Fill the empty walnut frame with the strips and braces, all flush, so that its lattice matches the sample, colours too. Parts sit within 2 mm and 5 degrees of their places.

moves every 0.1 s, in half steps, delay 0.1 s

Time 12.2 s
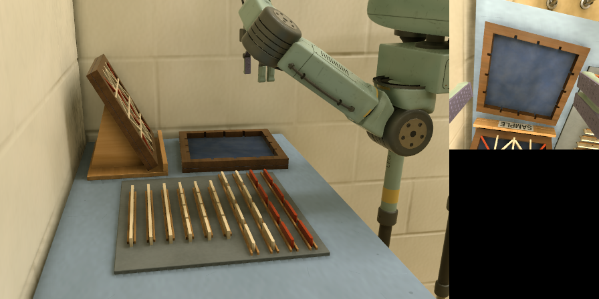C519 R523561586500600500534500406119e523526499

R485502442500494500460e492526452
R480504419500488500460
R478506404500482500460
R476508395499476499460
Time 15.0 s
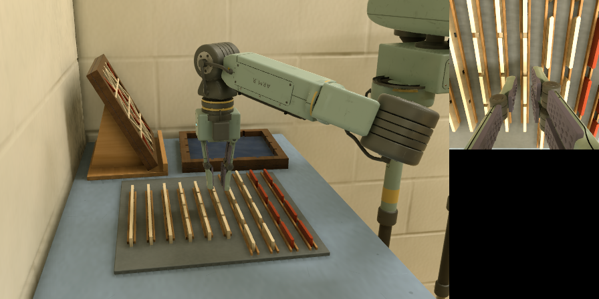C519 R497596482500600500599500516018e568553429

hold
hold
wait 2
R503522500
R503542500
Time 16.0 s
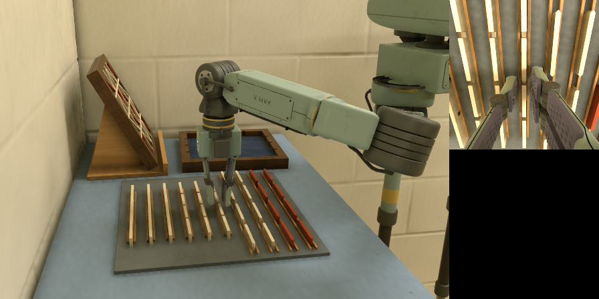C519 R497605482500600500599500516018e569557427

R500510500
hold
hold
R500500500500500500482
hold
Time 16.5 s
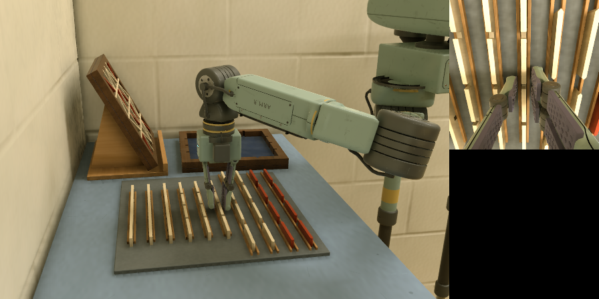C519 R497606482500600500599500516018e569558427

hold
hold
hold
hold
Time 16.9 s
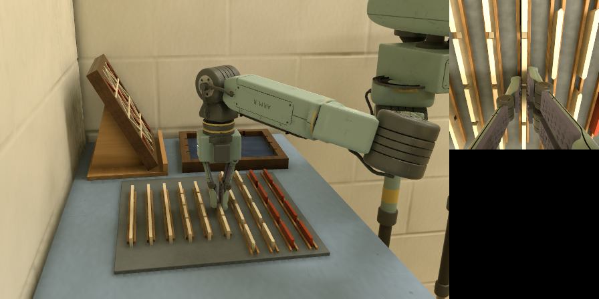C519 R497606482500600500599500516006e569558427

hold
hold
R500488500
R499476501
R498462513
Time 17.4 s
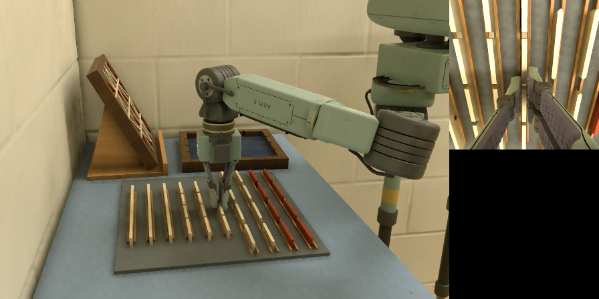C519 R497605482500600500599500516006e568556427

R497452531
R494446562
R493452590
R492462609500502500500
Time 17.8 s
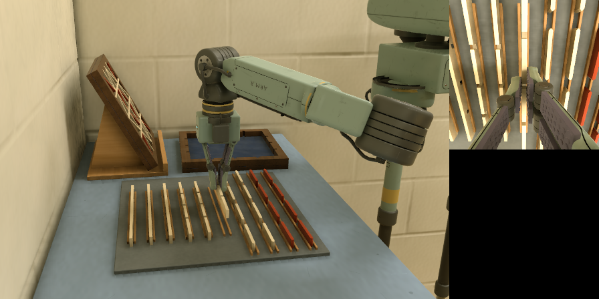C519 R496595490500600500599500516006e561549433

R490474610501502499500
R489482614501502499500
R490488613
R490490616501502501500
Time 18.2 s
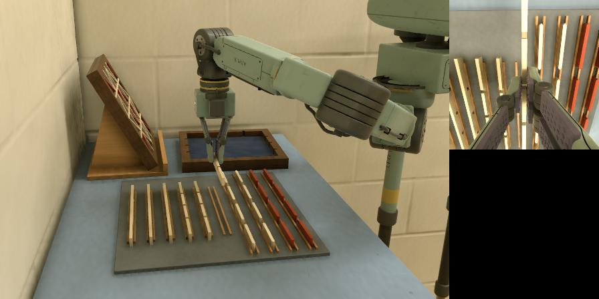C519 R495590513501600499599499514006e546543444

R490494616
R489498614501502501500
R490502616
R490504616501502501500
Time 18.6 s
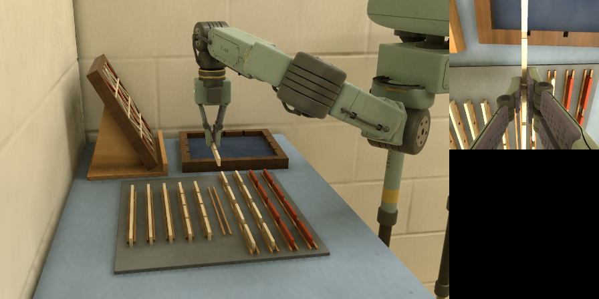C519 R493589538500600499599500513006e532539461

R490508613501502501500e434524584
R489514614e435530591
R489522612500502500500e447522591
R491522596
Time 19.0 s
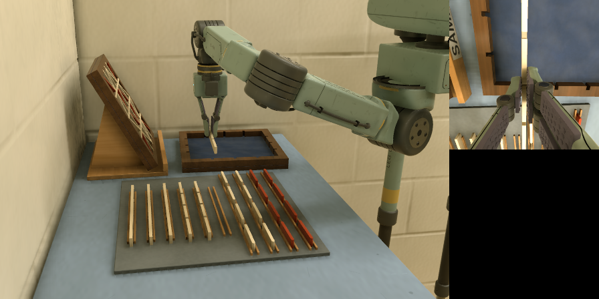C519 R491591561500600500599500512006e520542480

R495524578501502501500
R495526552
R497524531
R497518514
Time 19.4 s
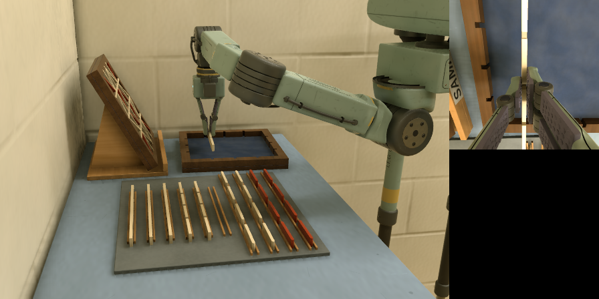C519 R490596576500600499599500511006e516544490

R499512504
hold
hold
hold
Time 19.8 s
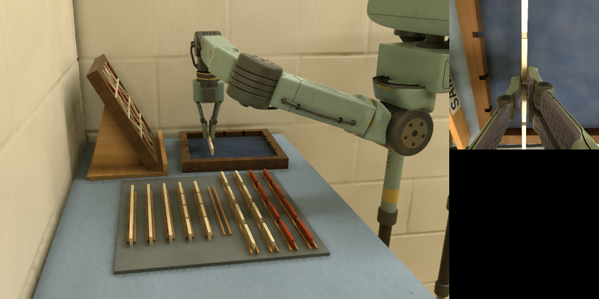C519 R489598577500600500599500511006e515545491

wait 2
R497508500503500500500
R496514501
R497516500503500500500
R499512501503500500500
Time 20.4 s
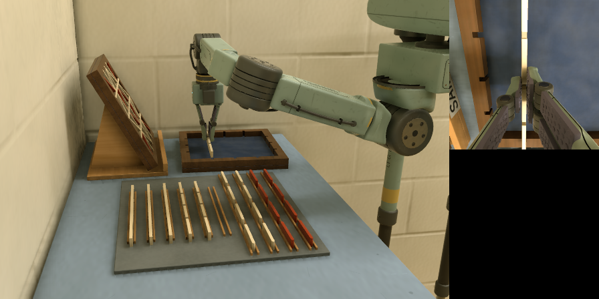C519 R489600577500600501599500511006e515547490

R503508500
R504504501
R503504497
R501504496497500500500
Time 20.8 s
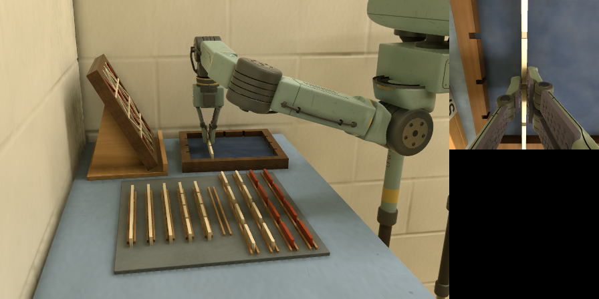C519 R489601577500600502599500511006e515547489

R499506496
R497506497496500499500
R499510499
R500512500
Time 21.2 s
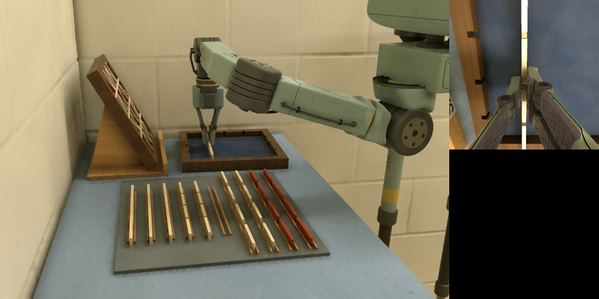C519 R489603577501600501599499511006e515547490

R500514500
R500514500
R500512500
R500510500
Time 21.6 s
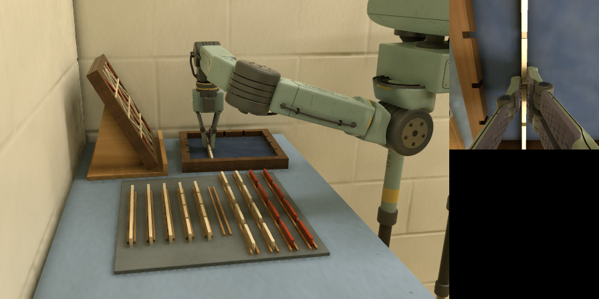C519 R489605577500600501599500511006e514549490

hold
hold
R500506500499500501512
hold
hold
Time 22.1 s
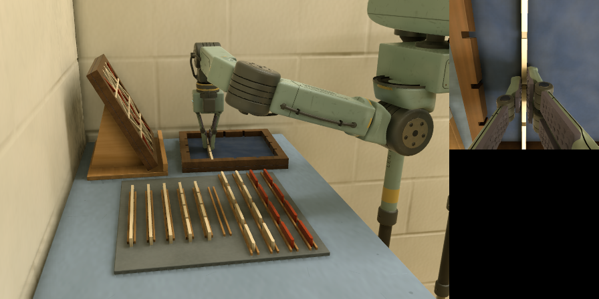C519 R489606577499600500599500511008e514549490

hold
hold
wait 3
R500490500
R500478497
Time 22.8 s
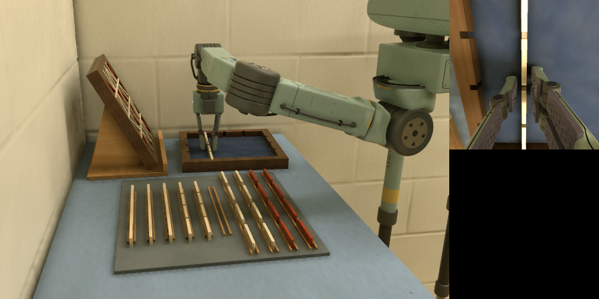C519 R489606577499600500599500511018e514548490

R499464482
R499456462
R499454431
R501460407500498497500
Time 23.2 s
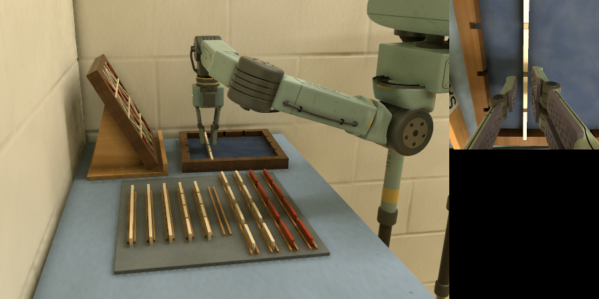C519 R489598571499600500599501511018e518545483

R500470391
R500480385499498499500
R500486388
R500490385
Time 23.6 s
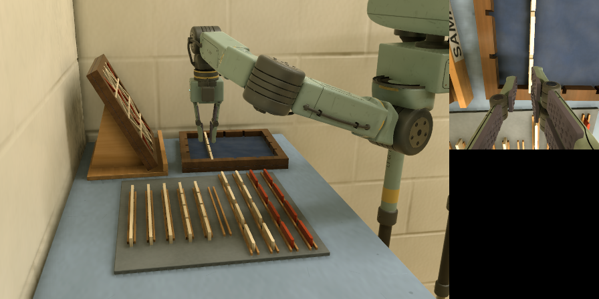C519 R489592549500600500599500513018e527544465

R498494384500498500500
R500498385
R500502385499498499500
R500504385
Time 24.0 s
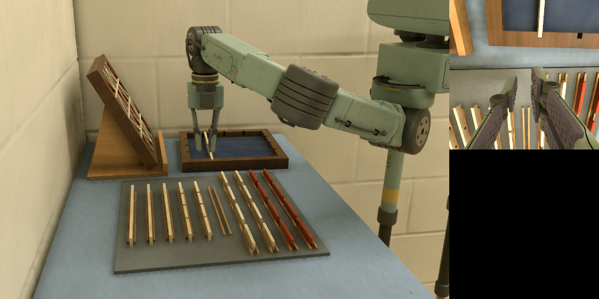C519 R489591525499600501599500514018e539546448

R498506384499498499500
R498510384
R500514385
R500518388499498501500e568496461
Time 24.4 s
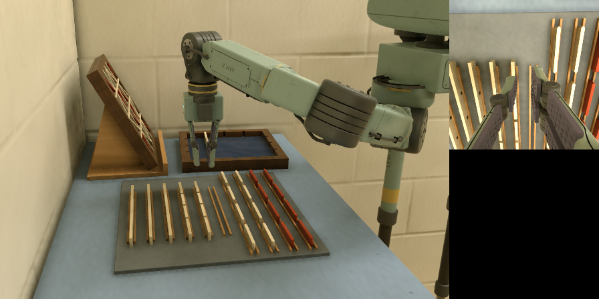C519 R489593501500600501599500514018e552551437

R500522405e560494470
R499524422e544504476
R499526450e524514485
R499526467499498499500
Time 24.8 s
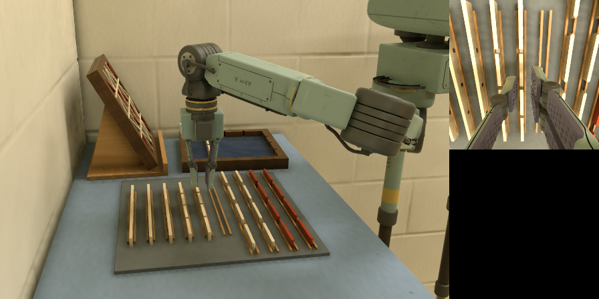C519 R488597485500600501599500515018e561551432

R500518486
R500510494
hold
hold
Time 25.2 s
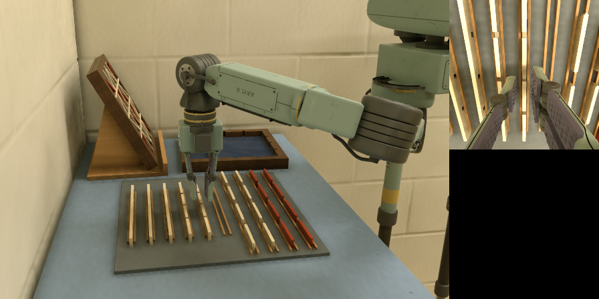C519 R488601480500600500599500516018e563553431

hold
R501514501
R501528501
R500530500
R500518500
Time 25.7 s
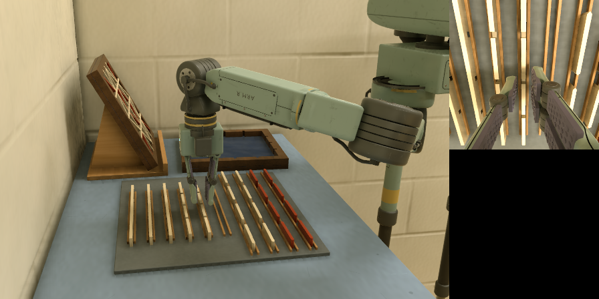C519 R489605480500600500599500516018e563555430

R500508500
hold
hold
R500500500500500500482
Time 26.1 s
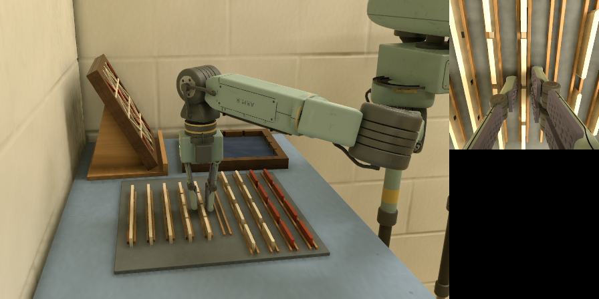C519 R488606480500600500599500516018e563555430

hold
hold
hold
hold
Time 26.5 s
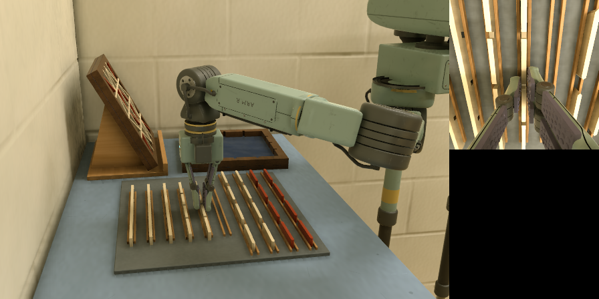C519 R488606480500600500599500516006e563555430

hold
hold
hold
R500490500
R501478501
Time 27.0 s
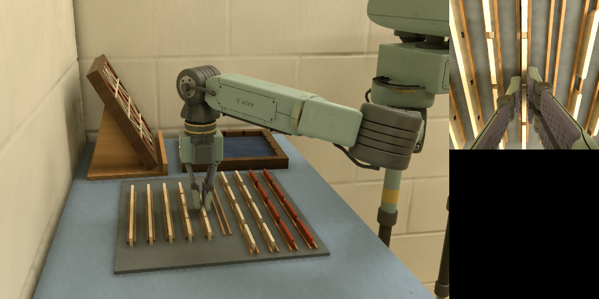C519 R488606480500600500599500516006e563555430

R503462511
R504454527
R506450555500502500500
R512456581
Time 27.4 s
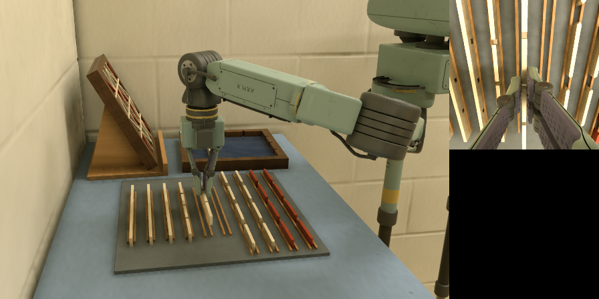C519 R489597486500600500599500516006e561550432

R515464601500502500500
R516474605
R517480606
R516486605501502499500
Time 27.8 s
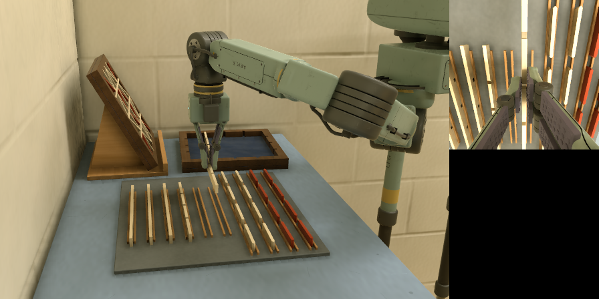C519 R493591507500600499599500515006e552544440

R516490605
R516494608
R517498606501502501500
R517500606e439502557
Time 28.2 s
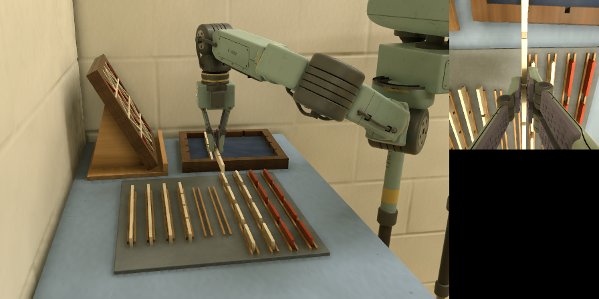C519 R496589529500600499599500514006e541539451

R517502606e431518564
R514504606501502499500e437512570
R514508603e450496574
R516510605501502501500e455490577
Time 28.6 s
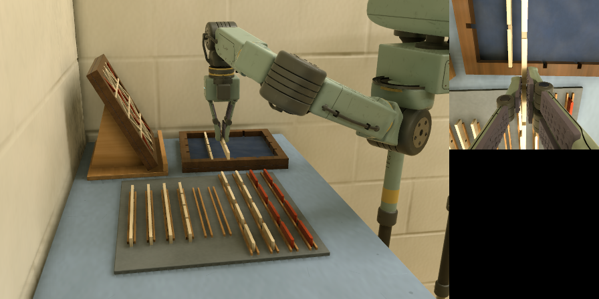C519 R500590551501600500599499513006e528540466

R516516605e454500582
R516520602501502501500e450526583
R513522588e455534574
R511526571
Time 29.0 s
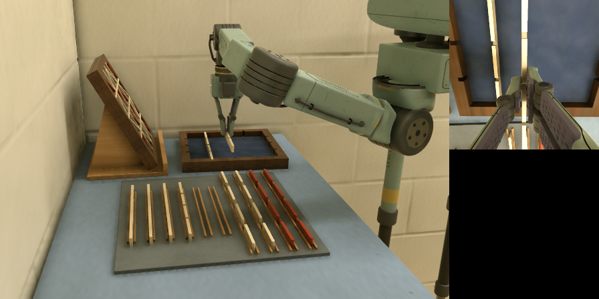C519 R503594571500600500599500511006e518543483

R508524545
R505522528
R503516514
R501510504
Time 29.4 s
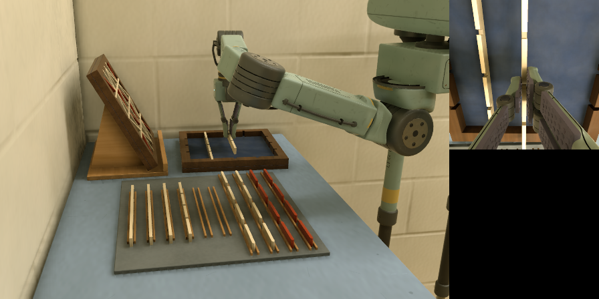C519 R504599578500600500599500512006e516545489

R500504500
hold
hold
hold
hold
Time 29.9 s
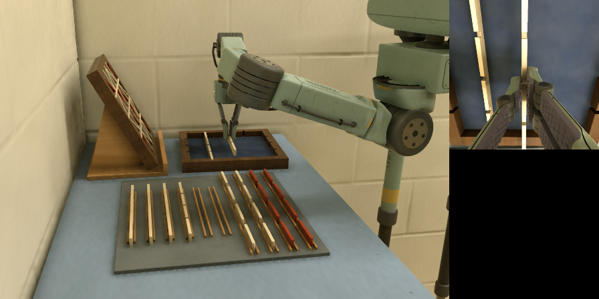C519 R504599578500600500599500511006e516545489

R499502501
R499506501503502500500
R499508501
R500508500503500500500
R503508500
